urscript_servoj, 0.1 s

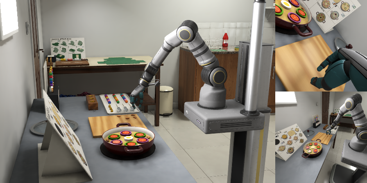R joints -5 28 -46 123 -99 -44 67, 416 -166 914, -6 -1 -100, 97 25 -6, 10, tips 12 24 105, 13 55 106, 5 37 62. Torso joints 582. Base. Camera 782 1509 1424, -21 -95 -24, -98 21 0
servoj([-0.0796, 0.4892, -0.7943, 2.1415, -1.7317, -0.7763, 1.1620])
rq_move(224)
set_thumb([0.012, 0.024, 0.105])
set_index([0.013, 0.055, 0.106])
set_middle([0.005, 0.037, 0.062])
set_torso([0.582])
set_base([0.000, 0.000, 0.0000])

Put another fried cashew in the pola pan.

servoj([0.1199, 0.6404, -0.7756, 1.9749, -1.7189, -0.9488, 1.0461])
set_thumb([0.013, 0.024, 0.105])
